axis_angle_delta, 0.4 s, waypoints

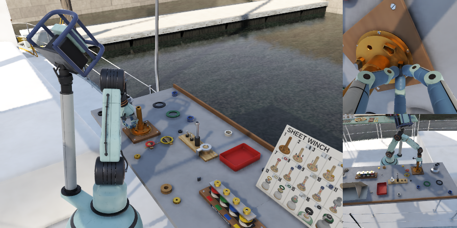R 376 284 54, 22 -11 -97, -14 98 -15, 5, tips 0 -9 146, 11 6 148, -8 5 146. Base. Camera -633 -838 941, 67 56 -49, 61 -79 -5

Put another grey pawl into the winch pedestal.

position: 0.2 -0.1 -0.1; rotation: -0.41 -0.89 0.18 0.3; gripper: 1.5; thumb: 0.0 -0.6 0.1; index: 0.5 0.3 0.0; middle: -0.6 0.2 0.1
base: 0.0 0.0 0.0
